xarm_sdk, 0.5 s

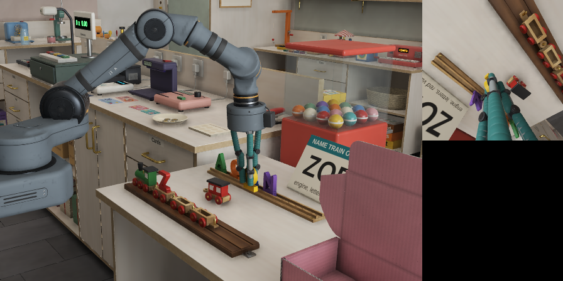R 593 -164 88, 5 -4 -100, -100 -1 -5, 21. Base. Camera -259 -1178 572, 56 78 -28, 81 -58 1
arm.set_servo_cartesian([592.5, -164.1, 88.4, -177.2, -2.6, -89.5])
arm.set_gripper_position(140)
base.move(0.0, 0.0, 0.0)

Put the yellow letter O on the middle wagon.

arm.set_servo_cartesian([465.9, -109.9, 99.0, -178.3, -2.4, -90.0])
arm.set_gripper_position(78)
